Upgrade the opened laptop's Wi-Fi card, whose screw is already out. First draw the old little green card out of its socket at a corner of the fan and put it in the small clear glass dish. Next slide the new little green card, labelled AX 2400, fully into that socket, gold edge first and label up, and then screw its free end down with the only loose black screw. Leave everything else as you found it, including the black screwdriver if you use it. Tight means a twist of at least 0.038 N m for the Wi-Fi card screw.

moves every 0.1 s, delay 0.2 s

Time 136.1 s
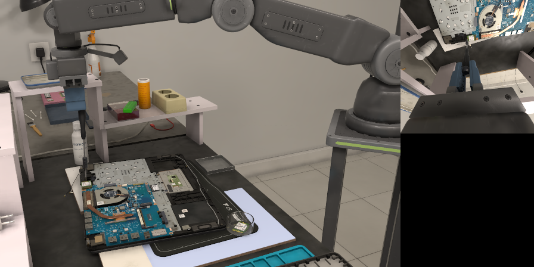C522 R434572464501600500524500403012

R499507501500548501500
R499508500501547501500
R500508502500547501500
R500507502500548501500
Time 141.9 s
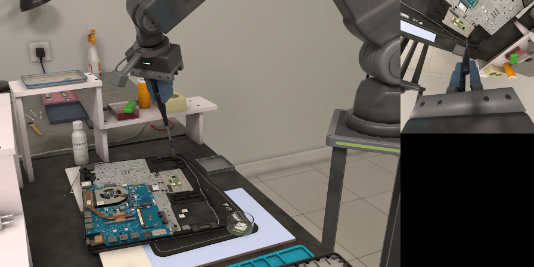C522 R483566464512594533407499537013

R555513504500477489500
R550512505499480490500
R537512504499486493500
R525513501500491496500
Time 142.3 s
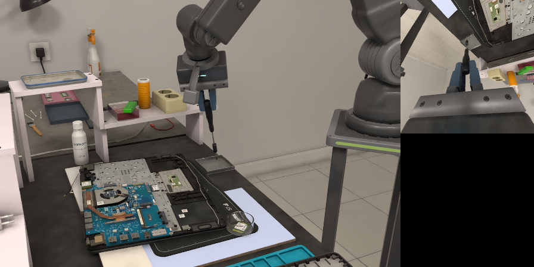C522 R504570465513591538401512506012

R511515500500496498500
R504514500
R500509500
hold
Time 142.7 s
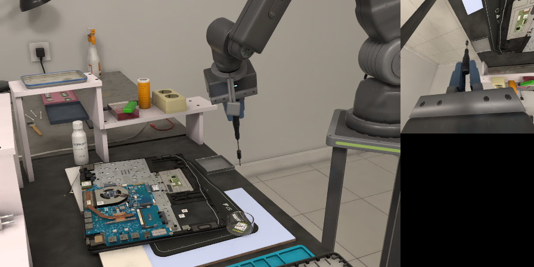C522 R518576466514591540403520487012

hold
hold
R499501501
R499504501
R499505501
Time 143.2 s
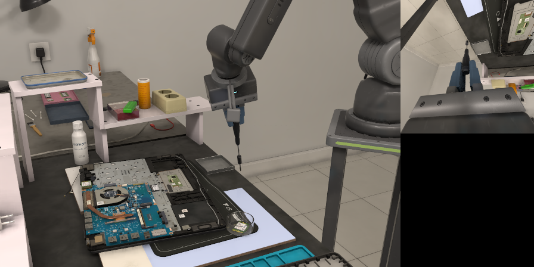C522 R518579466514591540403520487012

R500504500
R500504500
R500504500
R500503500
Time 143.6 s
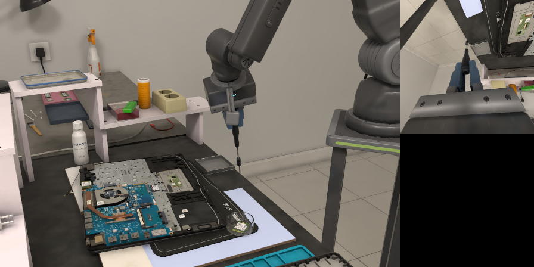C522 R518581466514591540403520487012

R500503500
R500503500
R500500500
hold
